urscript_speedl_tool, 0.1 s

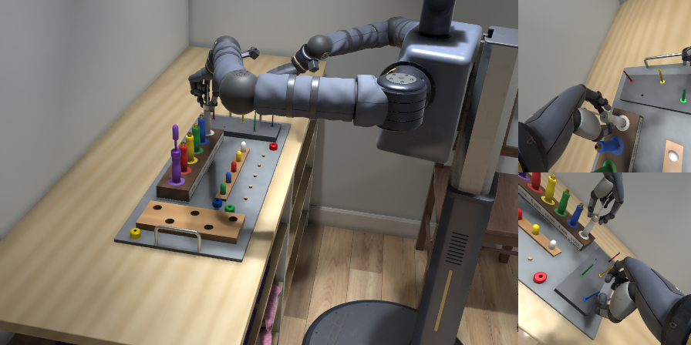R 76 751 1738, -13 99 0, -99 -13 0, 12, tips 18 28 106, 17 67 108, 6 43 74, -10 40 66, -22 39 59. L -110 716 1627, -2 100 -2, 56 -1 -83, 23, tips 15 -28 124, 24 -66 126, 6 -67 124, -10 -43 56, -22 -41 51. Base. Camera 854, 2 50 87, 100 -5 0

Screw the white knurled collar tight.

speedl(in_tool([0.000, 0.000, 0.000, 0.00, 0.00, 0.00]), a=5) # right
rq_move(221) # right
set_thumb([0.000, 0.000, 0.000]) # right
set_index([0.000, 0.000, 0.000]) # right
set_middle([0.000, 0.000, 0.000]) # right
set_ring([0.000, 0.000, 0.000]) # right
set_little([0.000, 0.000, 0.000]) # right
speedl(in_tool([-0.002, -0.011, 0.001, -0.08, -0.02, -1.99]), a=5) # left
rq_move(193) # left
set_thumb([0.000, 0.000, 0.000]) # left
set_index([0.000, -0.012, 0.001]) # left
set_middle([0.000, 0.000, 0.000]) # left
set_ring([0.000, 0.000, 0.000]) # left
set_little([0.000, 0.000, 0.000]) # left
set_base([0.000, 0.000, 0.00])
